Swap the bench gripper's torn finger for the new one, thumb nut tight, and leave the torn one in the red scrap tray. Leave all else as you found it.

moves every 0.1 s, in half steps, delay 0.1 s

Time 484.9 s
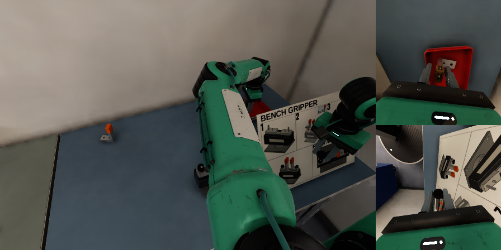C544 R600618336507600505441500581024e684535323 L569649428499600501490499599034e518567353

L494430495
L473420491500494500500
L448432484500486500500
L420458481500478500500
L399488477500474500500
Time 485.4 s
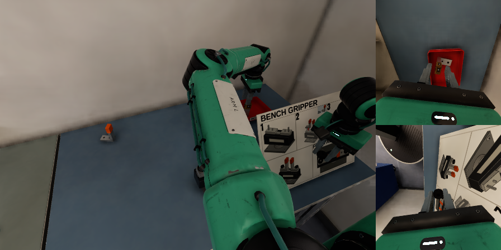C544 R600618336507600505441500581024e684535323 L561633426499600502482498598034e504556351

L394500474498474499500e419488478
L394500474498472499500
L396498475500472500500
L395500472500472500500
L395500472500472500500
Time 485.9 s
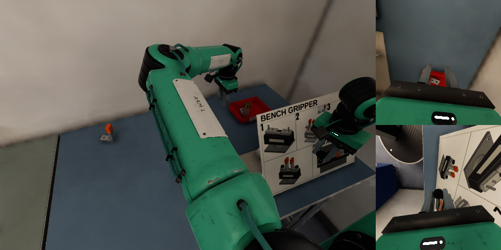C544 R599618336507600505441500581024e684535323 L532634420500600502457498590034e480553343

L396500475500474500500
L396500475500474500500e441496462
L396500475500472500500
L397498473500472500500
L395500472497472501500
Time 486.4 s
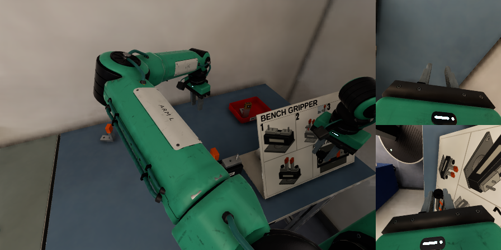C544 R599618336507600505441500581024e684535323 L502634414500600502435498576034e461552331

L396500475497474501500
L398500476500474500500
L396498475502472501500
L396498475500472500500e467506464
L398498474500474500500e472502467
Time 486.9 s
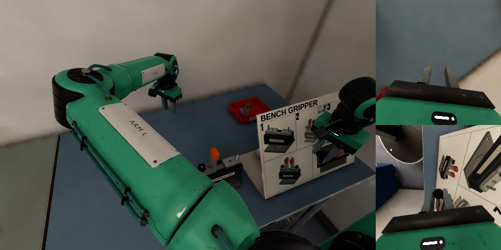C544 R599618336507600505441500581024e684535323 L473635408500600501418499557034e448554319

L398500474500474500500
L396500475500472500500
L396500475500472500500
L396498475500472500500
L396498475501472503500
